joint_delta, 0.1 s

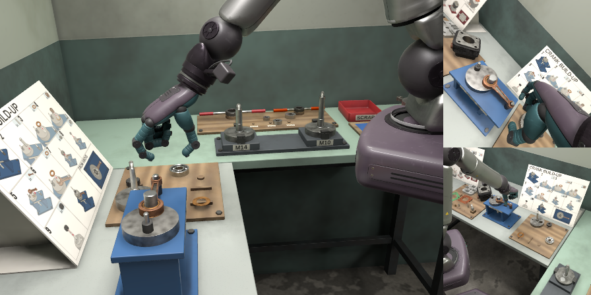R joints -26 24 8 112 42 11 -57, 445 312 177, 1 1 -100, 64 77 1, 33, tips 15 13 113, 15 79 111, 6 43 74, -10 40 66, -21 39 59. Torso joints 710. Base. Camera -17 837 491, 50 -77 -40, -84 -53 -4

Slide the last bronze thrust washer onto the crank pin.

R702539643505555550255496t501502494i501499496m500500501r500500500l501500500 B500500500
